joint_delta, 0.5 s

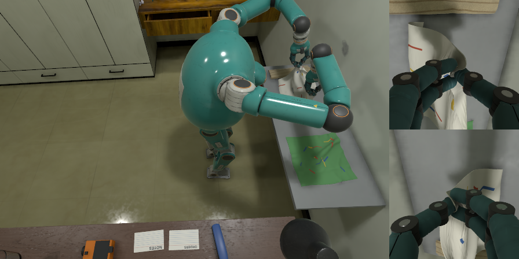R joints 94 52 -67 120 -98 92 87, 420 -86 1026, 28 0 -96, -96 0 -28, 0, tips 0 -4 145, 12 4 147, -12 2 146. L joints 85 59 -62 125 -102 92 85, 414 131 1005, 29 0 -96, 96 1 29, 0, tips 0 9 146, 12 -5 147, -12 -4 147. Torso joints 483. Base. Camera -124 -782 1840, -3 53 -85, 100 -2 -5

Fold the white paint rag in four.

R478481482433481479448500t500521487i500482491m500483491 L480479483429479474447500t500477487i500518491m500519490
